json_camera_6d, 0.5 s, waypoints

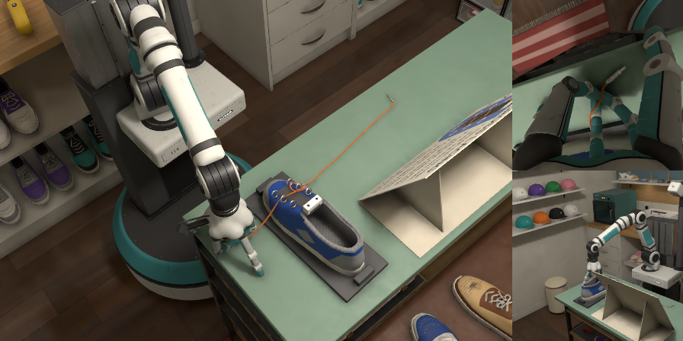R -51 161 1254, 8 59 80, 57 -69 45, 0, tips 0 -7 135, 96 -31 142, 6 4 137, -5 3 137, -94 -31 143. Base. Camera 1114, -8 -58 -81
{"arm": {"position": [-0.051, 0.161, 1.254], "rotation": [-0.817, -0.421, 0.394, 0.570, -0.690, 0.446], "gripper": 0.000, "thumb": [0.000, -0.007, 0.135], "index": [0.096, -0.031, 0.142], "middle": [0.006, 0.004, 0.137], "ring": [-0.005, 0.003, 0.137], "little": [-0.094, -0.031, 0.143]}, "base": [0.000, 0.000, 0.000]}

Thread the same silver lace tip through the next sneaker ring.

{"arm": {"position": [-0.051, 0.163, 1.256], "rotation": [-0.818, -0.428, 0.384, 0.570, -0.694, 0.441], "gripper": 0.018, "thumb": [0.000, -0.017, 0.133], "index": [0.113, -0.036, 0.129], "middle": [0.010, 0.013, 0.133], "ring": [-0.010, 0.014, 0.133], "little": [-0.113, -0.037, 0.128]}, "base": [0.000, 0.000, 0.000]}
